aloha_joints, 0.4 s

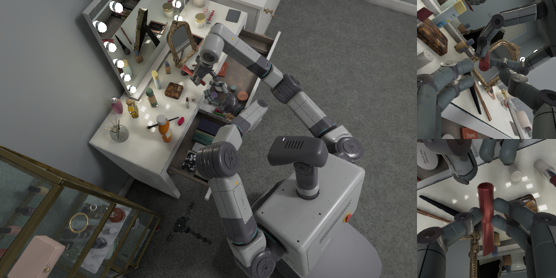R joints 117 15 -47 58 -127 108 115, 830 -111 880, 28 2 -96, -7 100 0, 10, tips 0 -13 145, 12 15 146, -12 13 146. L joints 153 -12 -120 90 -145 87 88, 764 -115 870, 100 7 4, 0 -54 84, 30, tips 0 24 146, 12 -23 147, -12 -23 147. Torso joints 16. Camera 346 321 1727, 26 -28 -92, -69 -72 2
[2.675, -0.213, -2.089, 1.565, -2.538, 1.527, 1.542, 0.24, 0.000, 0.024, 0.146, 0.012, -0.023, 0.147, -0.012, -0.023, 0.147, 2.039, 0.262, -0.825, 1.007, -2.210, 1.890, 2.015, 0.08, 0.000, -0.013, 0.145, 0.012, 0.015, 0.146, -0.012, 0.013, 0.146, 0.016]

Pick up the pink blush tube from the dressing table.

[2.670, -0.212, -2.093, 1.556, -2.543, 1.518, 1.541, 0.22, 0.000, 0.022, 0.145, 0.012, -0.022, 0.146, -0.012, -0.021, 0.146, 2.039, 0.260, -0.826, 1.005, -2.211, 1.888, 2.015, 0.00, 0.000, 0.001, 0.139, 0.012, 0.004, 0.142, -0.012, 0.002, 0.142, 0.016]
